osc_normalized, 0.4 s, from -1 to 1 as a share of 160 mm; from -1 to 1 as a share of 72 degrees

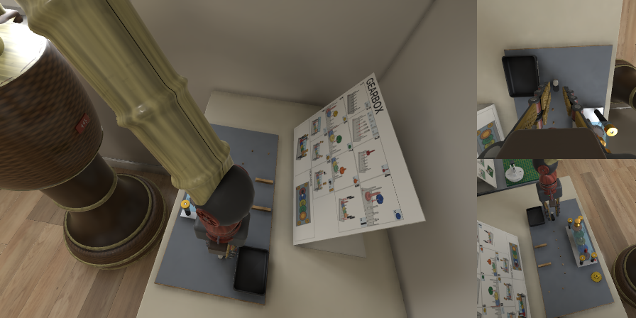R 646 -287 57, -1 0 -100, -100 8 1, 28. Base. Camera 661 -419 606, 0 57 -82, 99 8 6

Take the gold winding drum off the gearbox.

[-0.104, 0.145, 0.365, 0.000, 0.000, 0.000, 0.45, 0.000, 0.000, 0.000]
